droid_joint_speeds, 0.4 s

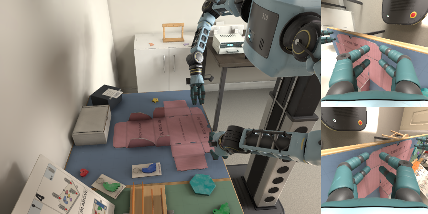R joints 55 73 -109 121 93 -24 -65, 272 -153 38, -1 63 -78, -2 78 63, 20, tips 18 -18 131, 19 18 131, -19 18 131, -19 -18 131. L joints 8 75 -60 122 85 -33 -63, 264 161 40, 1 -63 -78, -2 78 -63, 20, tips 19 18 132, 19 -18 131, -19 -18 131, -19 18 131. Torso joints 784. Base. Camera 507 770 690, -4 -81 -59, -100 6 -2

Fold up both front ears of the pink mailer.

[-0.04, -0.05, 0.02, -0.10, 0.14, -0.01, -0.18, 0.81, 0.000, 0.000, 0.000, 0.000, 0.000, 0.000, 0.000, 0.000, 0.000, 0.000, 0.000, 0.000, -0.34, -0.11, 0.31, -0.04, -0.11, -0.05, 0.01, 0.82, 0.000, 0.000, 0.000, 0.000, 0.000, 0.000, 0.000, 0.000, 0.000, 0.000, 0.000, 0.000, 0.000, 0.000, 0.000, 0.000]
